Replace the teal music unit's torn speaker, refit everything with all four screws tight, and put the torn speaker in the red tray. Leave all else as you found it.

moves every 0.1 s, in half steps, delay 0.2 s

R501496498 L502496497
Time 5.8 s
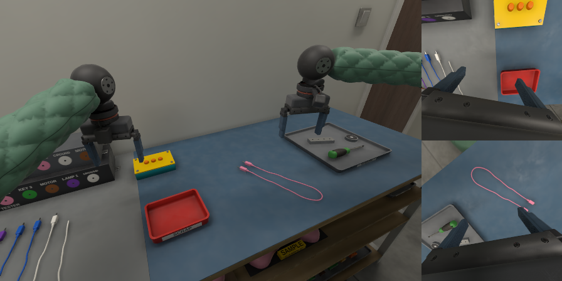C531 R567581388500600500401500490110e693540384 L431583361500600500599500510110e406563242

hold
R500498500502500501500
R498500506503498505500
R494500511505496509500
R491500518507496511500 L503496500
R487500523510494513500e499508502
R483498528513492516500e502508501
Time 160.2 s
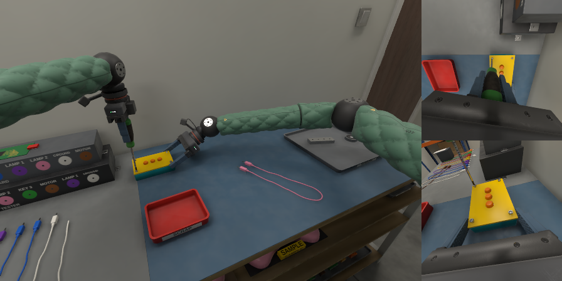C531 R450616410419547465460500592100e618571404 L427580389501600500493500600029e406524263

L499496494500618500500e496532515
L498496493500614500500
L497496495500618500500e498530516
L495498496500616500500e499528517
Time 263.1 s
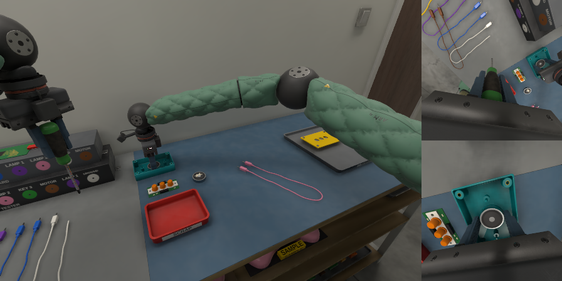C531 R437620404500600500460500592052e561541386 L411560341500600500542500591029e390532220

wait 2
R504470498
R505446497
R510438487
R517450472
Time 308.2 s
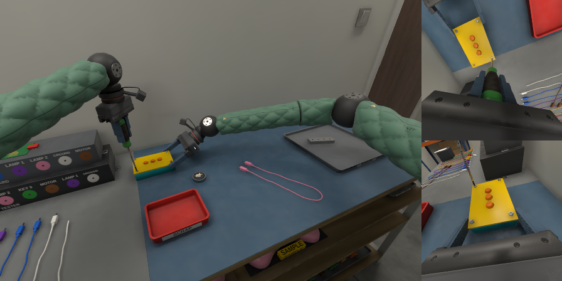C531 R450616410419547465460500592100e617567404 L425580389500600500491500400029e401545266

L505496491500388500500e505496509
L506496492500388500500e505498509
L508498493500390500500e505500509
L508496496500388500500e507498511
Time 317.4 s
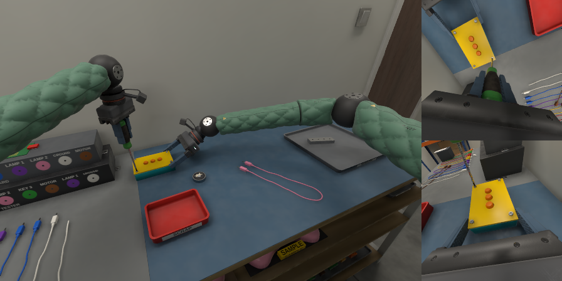C531 R450616410419547465460500592100e617567404 L425581390499600501467500406029e401546266

L507500501500590500500e506518518
L504500498500548500500
hold
hold
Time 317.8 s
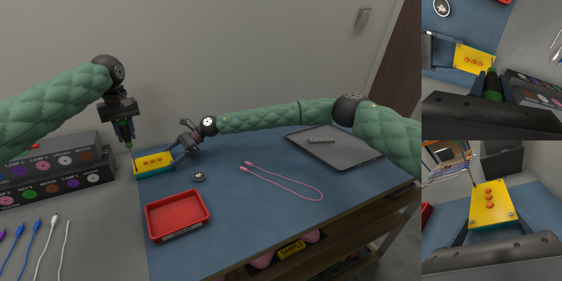C531 R450616410419547465460500592100e617567404 L426581391499600500411500455029e401548268

hold
L498494499498460499500e509502515
L495490496498420499500
L495488493500396500500e505496507
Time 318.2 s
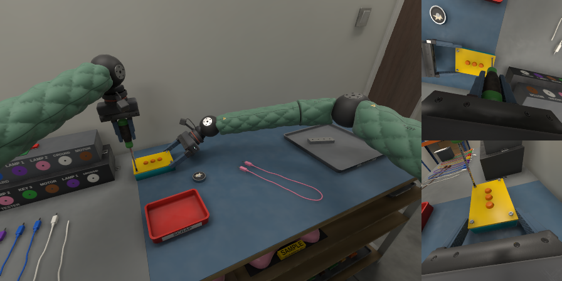C531 R450616410419547465460500592100e617567404 L426581391500600501408500461029e401548268

L496492492502390501500e503494505
L497494490500384500500e503496505
L497496490500384500500e503500505
L500496490500384500500e505494507
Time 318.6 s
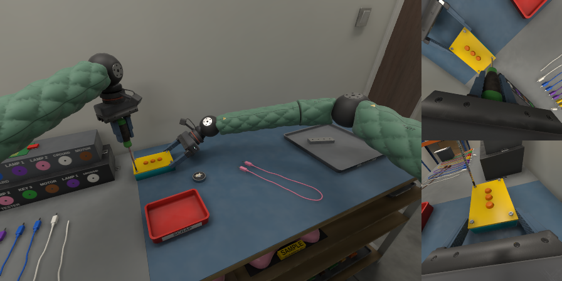C531 R450616410419547465460500592100e617567404 L425580390500600500452500412029e401546267

L503496490500386500500e505494507
L505496491500388500500e505496507
L505496491500390500500e505496509
L506496492500392500500e505498509
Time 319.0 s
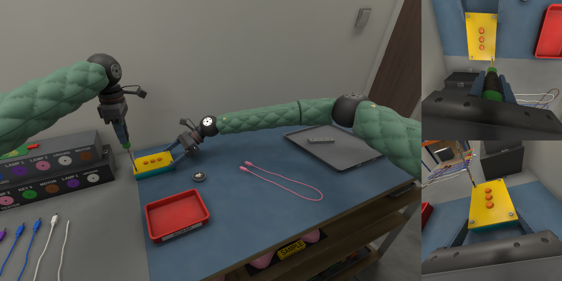C531 R450616410419547465460500592100e617567404 L425580388500600500531500405029e401543265

L508498493500390500500e505500509
L509498495500390500500e507496511
L510496497500388500500e508494512
L510494500500390500500e510494516
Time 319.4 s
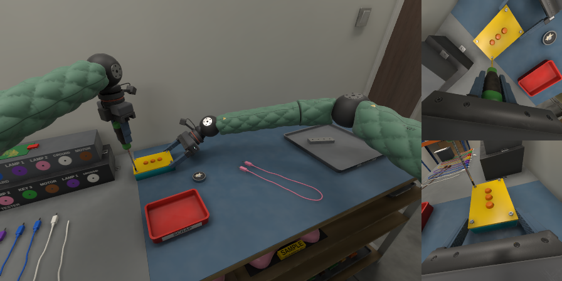C531 R450616410419547465460500592100e617567404 L426580387500600500589500455029e401541263

L510496500500390500500e510494516
L510496500500388500500e510492516
L509496502500384500500e512490517
L506496505500384500500e512492517
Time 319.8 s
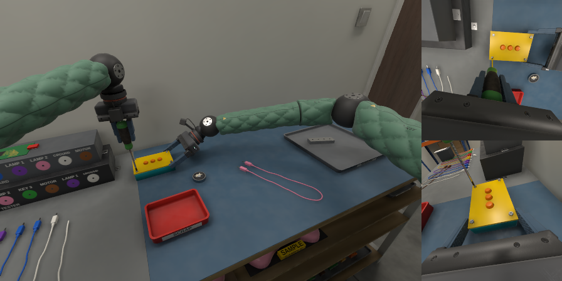C531 R450616410419547465460500592100e617567404 L427580387500600500594500533029e402538263

L506496505500384500500e512496520
L503498505500382500500e513492518
L502496507502382501500
L501498506502384501500e512494520
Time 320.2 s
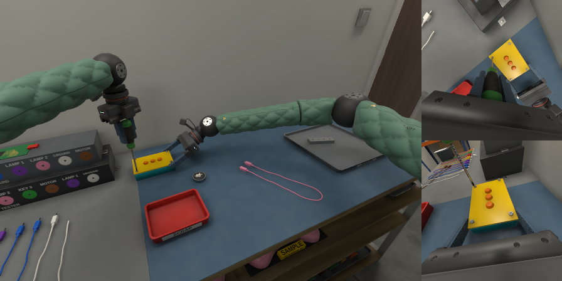C531 R450616410419547465460500592100e617567404 L429580388500600499540500592029e403534264

L501506506500382500500e512494520
L500508503500432500500
L502504497500520500500
L502500491500588500500e497528513
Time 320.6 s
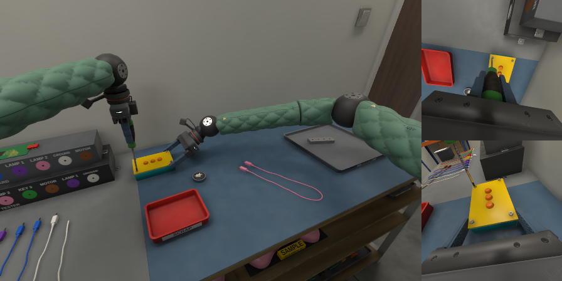C531 R450616410419547465460500592100e617567404 L428581390500600500458500591029e405531265

L502500488500612497500e495530509
L500500490498618499500e497530510
L500500490500616500500e497530513
L497500490500616500500e497530513
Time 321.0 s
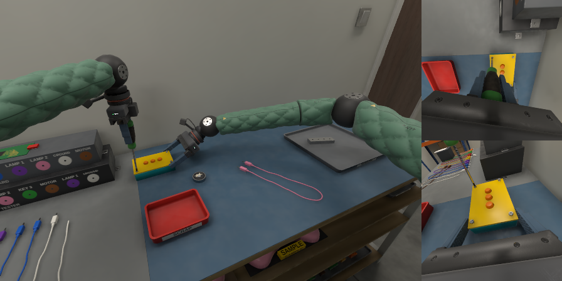C531 R450616410419547465460500592100e617567404 L429581389500600500497500600029e404533264

L496500492500618500500e497530513
L495500493500618500500e497530513
L494500495500614500500e499528514
L492500497500616500500e500526516
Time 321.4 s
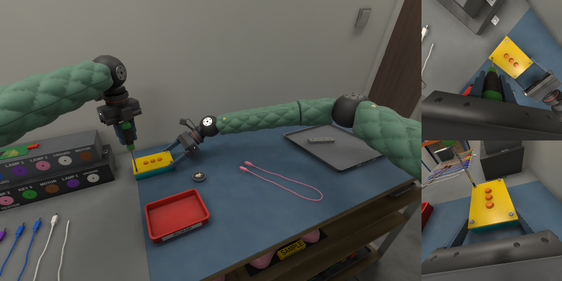C531 R450616410419547465460500592100e617567404 L428581387500600500572500569029e402536263

R501498498 L494500498500614500500e502526517
L496500499500614500500
L494500501500618500500e502526517
L496500502500616500500
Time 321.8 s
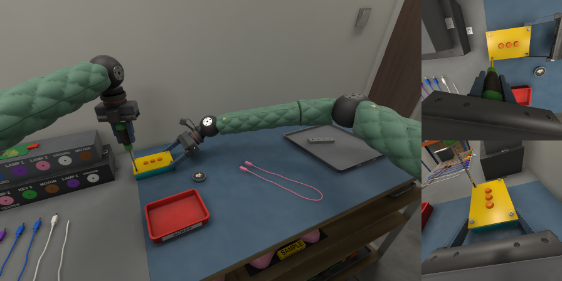C531 R450616410419547465460500592100e617567404 L426581387500600500600500495029e401540263

L498500503500618500500e505520519
L499502504500616500500
L498502506498618499500
L501502506498614499500e507524523
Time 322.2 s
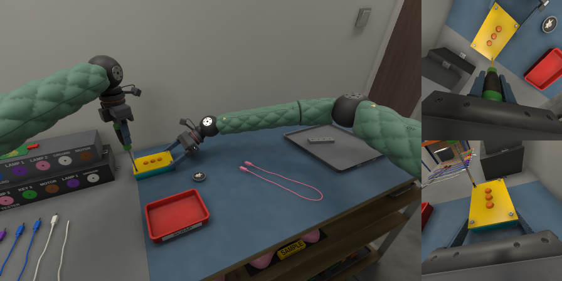C531 R450616410419547465460500592100e617567404 L425581388499600500564501423029e401543264

L502502504500614497500
L503502505501618498500e507518521
L505502504500616500500
L506502505500614500500e508520522
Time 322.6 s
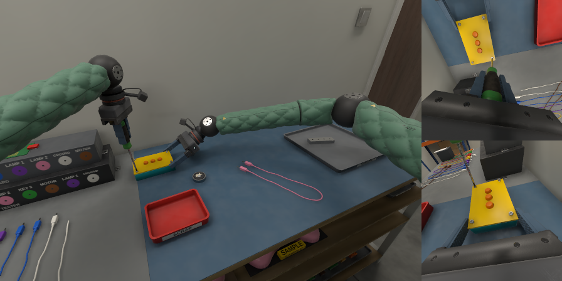C531 R450616410419547465460500592100e617567404 L425581389499600500486500401029e401546266

L508502503498614499500e510516523
L506502502498592499500
L504500498500548500500
hold
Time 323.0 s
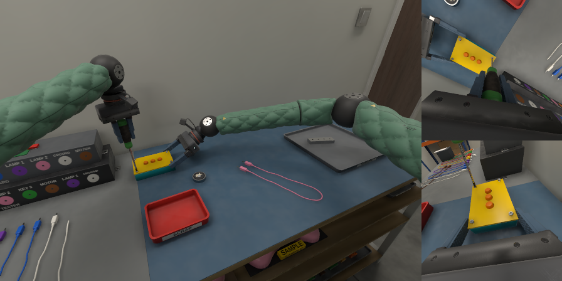C531 R450616410419547465460500592100e617567404 L426581391500600500418500442029e402547268

L501500498500502500500
L501500498
hold
L500498497500478500500
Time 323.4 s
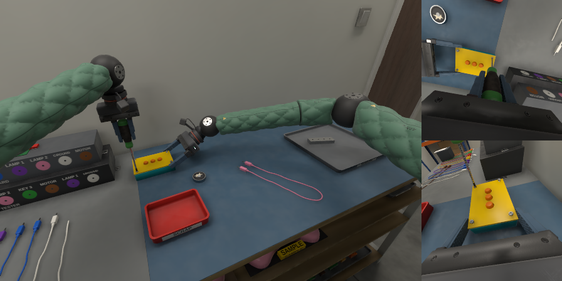C531 R450616410419547465460500592100e617567404 L426581391500600501408500461029e401548268

L497492498500442500500
L497488495500410500500e507496511
L496490492500394500500e505492507
L497492490500388500500e505492507
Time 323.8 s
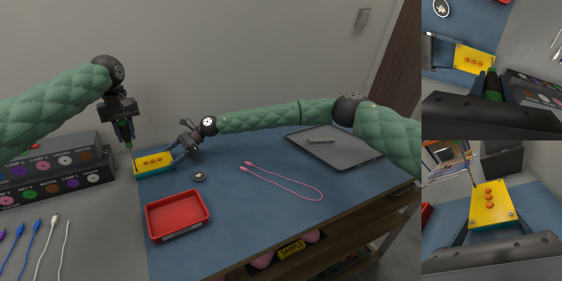C531 R450616410419547465460500592100e617567404 L425581391500600500417500445029e401548268

L497496490500386500500e503498505
L499496492500386500500e503500505
L502496491500386500500
L503496490500388500500e503500505
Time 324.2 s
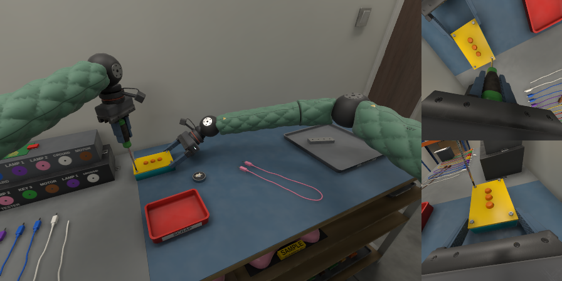C531 R450616410419547465460500592100e617567404 L425580389500600500481500402029e401545266

L505498491500390500500e505494507
L506496492500388500500e507492508
L508496493500388500500e507494511
L508496493500388500500e507496511
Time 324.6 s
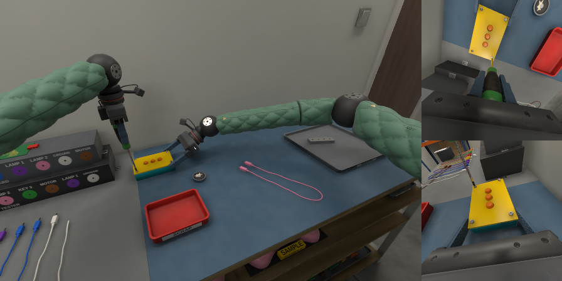C531 R450616410419547465460500592100e617567404 L425581388500600500557500418029e401543264

L508496496500390500500e507496511
L510496497500388500500e509494515
L511496499500388500500e510492516
L510496500500390500500e510494516
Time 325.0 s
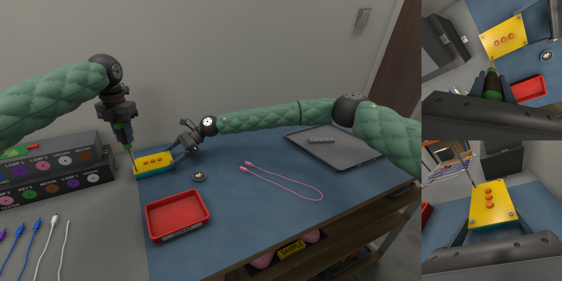C531 R450616410419547465460500592100e617567404 L426580387500600500599500484029e401540263

L509496502500386500500e512492517
L508496503500384500500e512494517
L506496505500386500500e512494520
L505498507500384500500e514492521
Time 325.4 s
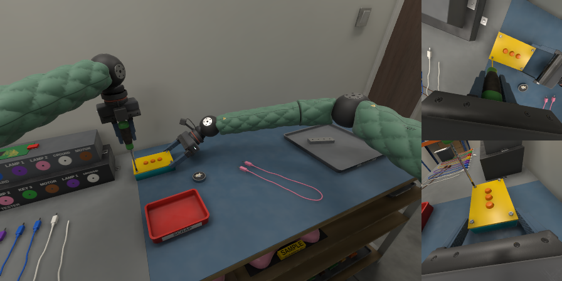C531 R450616410419547465460500592100e617567404 L428580387500600499579500561029e402536263

L505496507502384501500e513490518
L502496507502384501500e513492518
L501502506500382500500
L499508504500400500500e512498520
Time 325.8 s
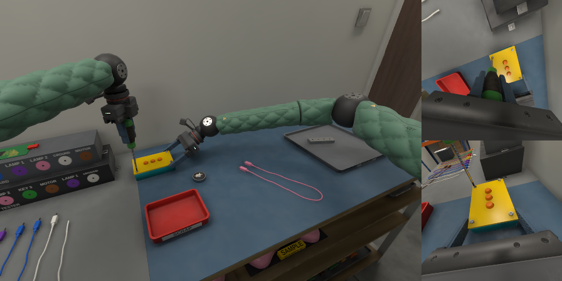C531 R450616410419547465460500592100e617567404 L429581389500600500510500600029e404533264

L500506500500472500500e506508515
L502500494500552500500
L503500490500598500500e496528512
L502500488500606500500e497526510
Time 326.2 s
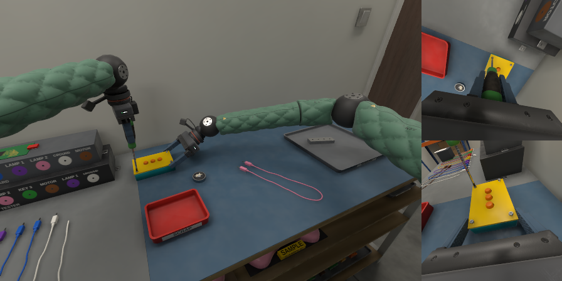C531 R450616410419547464460500592100e617567404 L429581390500600500451500587029e405530265

L500500490500608500500e497528510
L499500492498604499500e499528514
L498500493498608499500
L496500492500608500500
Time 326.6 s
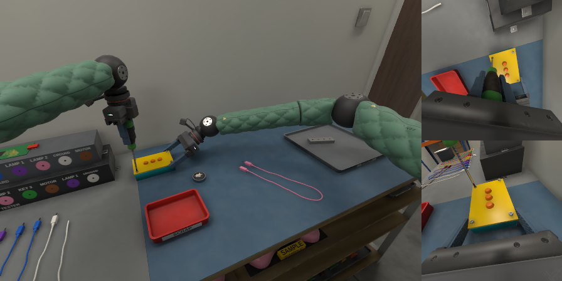C531 R450616410419547465460500592100e617567404 L429581388500600500520500598029e403534264

L495500493500608500500e498528512
L494500495500608500500e500524513
L495500496500606500500e500524513
L494500498500608500500
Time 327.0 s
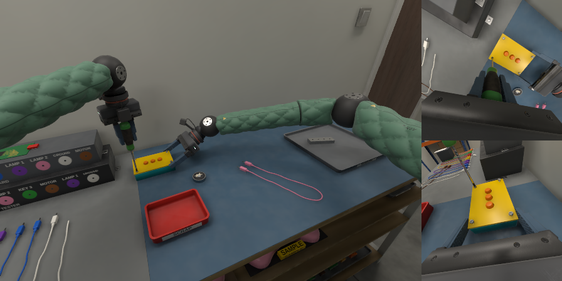C531 R450616410419547465460500592100e617567404 L428581387500600500583500556029e402538263

L494500498500608500500e502524517
L494500501500606500500
L496500502500604500500e503522515
L496500502500598500500
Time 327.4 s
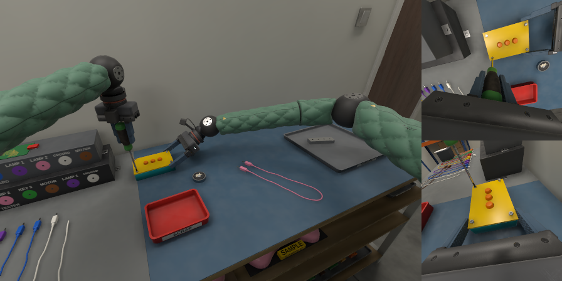C531 R450616410419547465460500592100e617567404 L426581387500600500599500483029e401540264

L499500502501564498500
hold
hold
hold
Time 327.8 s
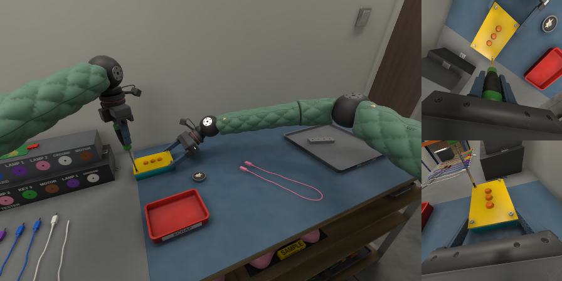C531 R450616410419547465460500592100e617567404 L425581388499600500571501430029e401543264

L501502498500518500500
L498502499500536500500e504512514
L498502499500544500500
L500502500498542499500
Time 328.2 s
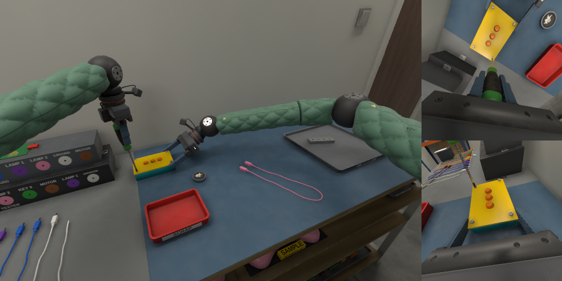C531 R450616410419547465460500592100e617567404 L425581388499600500565501424029e401543264

L500502500500544500500
L502502501500546500500e508508519
L500502500500546500500
L502502501500544500500
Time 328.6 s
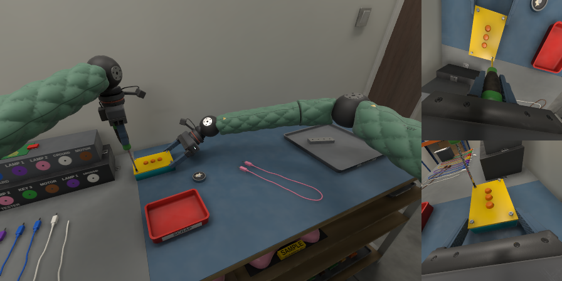C531 R450616410419547465460500592100e617567404 L425582388500600500539501408029e401544265

L500502503498544499500
L502502501498544499500
L501502498500534500500
L501502498500522500500
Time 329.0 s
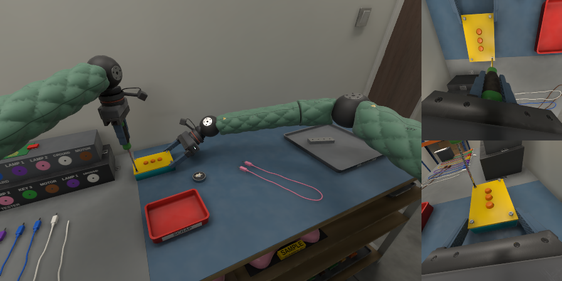C531 R450616410419547465460500592100e617567404 L425582389500600500508500400029e401545265

L501502498500516500500
L501502498500516500500
L501502498500516500500
L500502500498516499500e508506516
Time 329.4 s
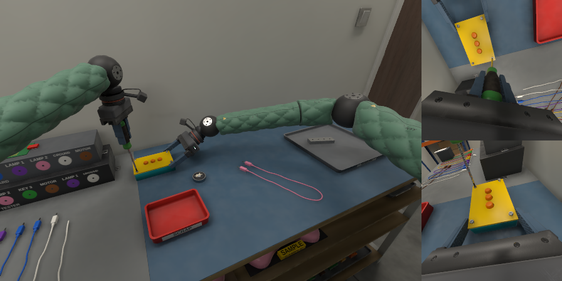C531 R450616410419547465460500592100e617567404 L425582389499600500491500400029e401546266

L501502498498516499500
L501502498500516500500
L501502498500516500500
L501502498498516499500
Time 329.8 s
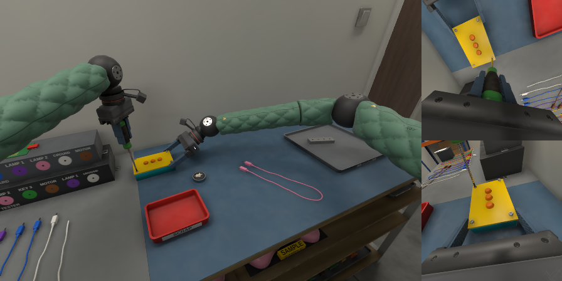C531 R450616410419547465460500592100e617567404 L425582389500600500480500402029e401545266

L501502498500516500500
L501502498500516500500
L501502498500516500500
L501502498498516499500
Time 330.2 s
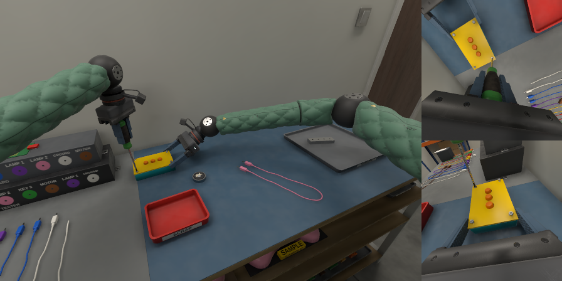C531 R450616410419547465460500592100e617567404 L425582390500600500470500405029e401546266

L501502498498516499500
L501502498500516500500
L501502498500516500500
L501502498500516500500
